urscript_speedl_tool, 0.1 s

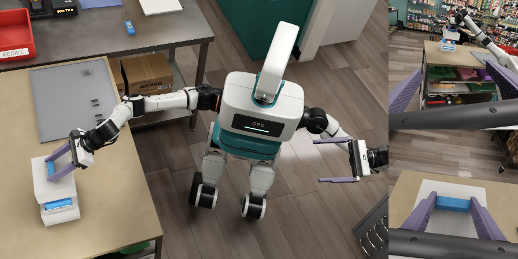R -372 1245 753, -76 61 -24, -30 -1 95, 66. L 564 1193 813, -99 13 -3, -8 -35 93, 128. Base. Camera 1471, 8 79 61, 100 -10 0

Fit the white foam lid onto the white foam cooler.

speedl(in_tool([-0.005, -0.045, 0.013, 0.00, 0.00, 0.00]), a=5) # right
rq_move(125) # right
speedl(in_tool([0.000, 0.000, 0.000, 0.00, 0.00, 0.00]), a=5) # left
rq_move(0) # left
set_base([0.000, 0.000, 0.00])
